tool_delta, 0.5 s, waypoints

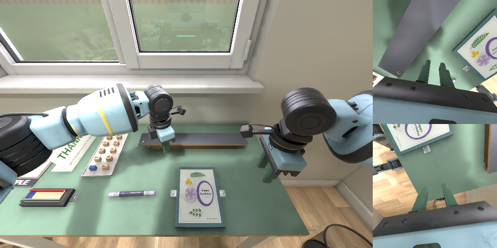R 223 357 216, 0 100 0, 9 0 100, 36. L -82 410 350, 0 100 1, 46 1 -89, 23. Base. Camera 499, 0 64 77, 100 0 0

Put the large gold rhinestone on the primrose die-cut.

R500500500 L440409492500499466500 B500500500
